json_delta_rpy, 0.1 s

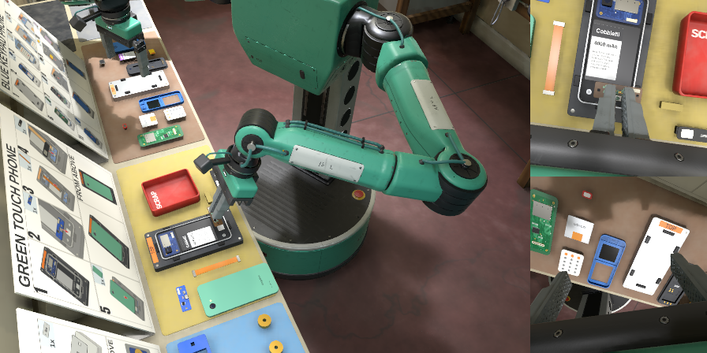R 436 -244 947, 0 0 -100, 0 -100 0, 110. L 597 180 862, 36 -22 -91, -50 -87 1, 8. Base. Camera 1032 636 1680, -52 -40 -75, -61 79 1

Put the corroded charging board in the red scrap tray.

{"right": {"position": {"x": 0.2, "y": -0.4, "z": -0.2}}, "left": {"position": {"x": -1.4, "y": -23.2, "z": -0.6}, "rotation": {"roll": 0.0, "pitch": 0.0, "yaw": 0.2}}}
